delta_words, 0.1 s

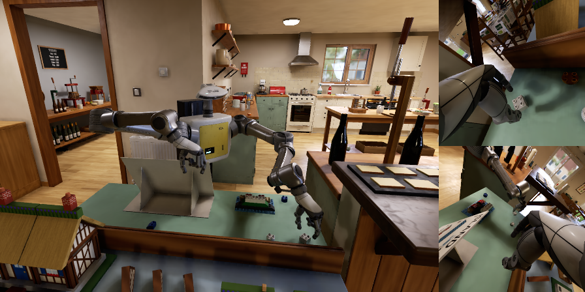R -103 375 845, 0 100 0, 99 0 -13, 35, tips 13 15 134, 16 85 135, 7 47 80, -11 44 71. L 348 590 746, 0 100 0, -62 0 79, 32, tips 13 -17 134, 16 -85 135, 7 -47 80, -11 -43 72. Base. Camera 637, 0 30 95, 100 0 0

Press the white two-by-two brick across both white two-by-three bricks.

R right 0 tipaway 0t500500500i500500500m500500500r500500500 L right 1 down 1 tipaway 0 open 1t500500500i500500500m499500500r500500500 B500500500
